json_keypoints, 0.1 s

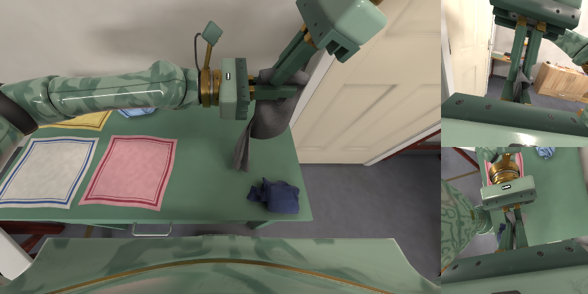R 396 -95 1123, 1 42 -91, 100 -1 0, 7. L 396 -119 1095, -1 -100 1, -100 1 1, 7. Base. Head 0 60. Camera 154 0 1303, 50 0 -87, 0 -100 0
{"right": {"points": [395.1, -145.0, 1231.9, 382.9, -94.6, 1122.9, 409.6, -95.0, 1123.0]}, "left": {"points": [397.6, 0.8, 1094.2, 382.6, -119.0, 1095.0, 409.3, -119.4, 1094.7]}, "base": [0.0, 0.0, 0.000], "head": [0.001, 1.047]}

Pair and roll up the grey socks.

{"right": {"points": [394.6, -144.7, 1231.6, 382.1, -94.4, 1122.6, 408.8, -94.7, 1122.7]}, "left": {"points": [399.0, 1.7, 1094.8, 387.3, -118.2, 1095.5, 407.6, -118.4, 1095.3]}, "base": [0.1, 0.0, 0.000]}
